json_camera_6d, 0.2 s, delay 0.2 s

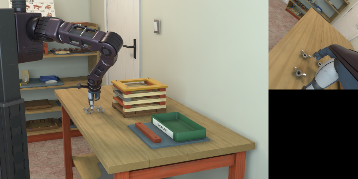R -220 83 1867, -3 96 26, -16 -27 95, 81, tips 13 -11 103, 20 88 105, 5 90 105, -8 34 55, -18 33 50. Base. Camera 544, -1 -97 -23
{"arm": {"position": [-0.220, 0.083, 1.867], "rotation": [-0.986, 0.014, -0.163, -0.161, -0.266, 0.950], "gripper": 0.081, "thumb": [0.013, -0.011, 0.103], "index": [0.020, 0.088, 0.105], "middle": [0.005, 0.090, 0.105], "ring": [-0.008, 0.034, 0.055], "little": [-0.018, 0.033, 0.050]}, "base": [0.000, 0.000, 0.000]}

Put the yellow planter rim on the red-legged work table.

{"arm": {"position": [-0.191, 0.003, 1.853], "rotation": [-0.995, -0.046, 0.092, 0.101, -0.262, 0.960], "gripper": 0.066, "thumb": [0.013, -0.001, 0.105], "index": [0.019, 0.082, 0.105], "middle": [0.005, 0.082, 0.105], "ring": [-0.008, 0.034, 0.055], "little": [-0.018, 0.033, 0.050]}, "base": [0.000, 0.000, 0.000]}
